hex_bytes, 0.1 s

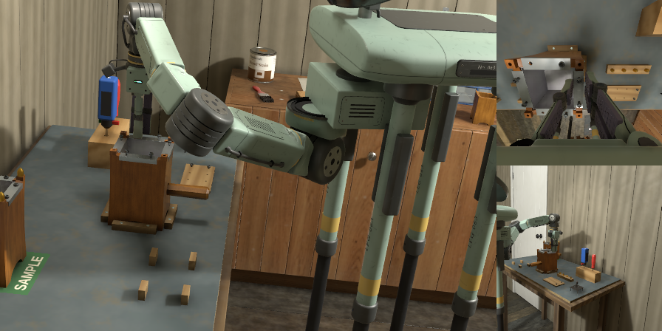R -183 609 1580, 0 100 0, 4 0 100, 20. Base. Camera 816, 4 39 92, 99 -10 0

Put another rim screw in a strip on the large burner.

8007FF7D5800800800D54800800800
